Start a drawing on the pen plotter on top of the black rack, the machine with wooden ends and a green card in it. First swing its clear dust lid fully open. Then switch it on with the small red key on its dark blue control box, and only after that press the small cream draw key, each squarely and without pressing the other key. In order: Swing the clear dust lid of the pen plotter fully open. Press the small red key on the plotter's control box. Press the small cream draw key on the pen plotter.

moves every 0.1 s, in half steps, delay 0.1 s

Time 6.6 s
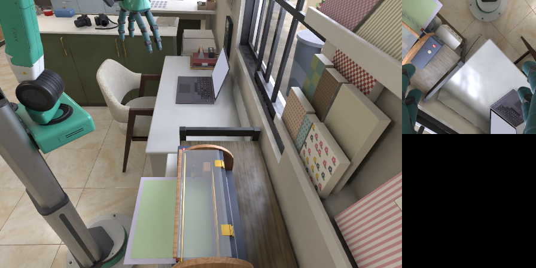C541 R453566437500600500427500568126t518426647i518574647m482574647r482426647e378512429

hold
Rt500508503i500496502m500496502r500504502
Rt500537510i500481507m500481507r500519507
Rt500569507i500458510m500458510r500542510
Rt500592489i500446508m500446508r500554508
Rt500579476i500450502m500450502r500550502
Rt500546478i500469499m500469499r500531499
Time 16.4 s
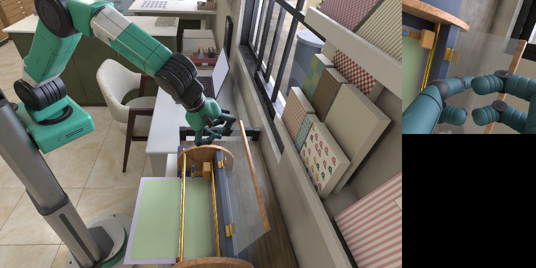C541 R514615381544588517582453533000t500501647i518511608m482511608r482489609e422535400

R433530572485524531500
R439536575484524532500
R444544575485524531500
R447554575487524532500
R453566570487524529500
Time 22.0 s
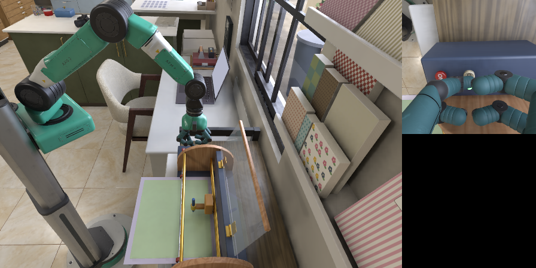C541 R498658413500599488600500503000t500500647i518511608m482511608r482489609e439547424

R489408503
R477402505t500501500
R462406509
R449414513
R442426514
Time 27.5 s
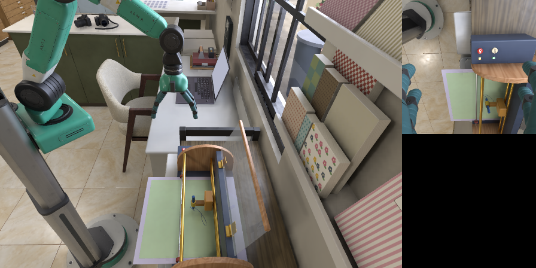C541 R480622418500599488600500503126t518426647i518574646m482574646r482426647e413525426

hold
hold
hold
hold
hold
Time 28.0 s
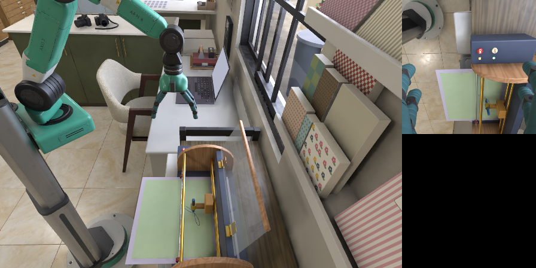C541 R480622418500599488600500503126t518426647i518574646m482574646r482426647e413525426

done
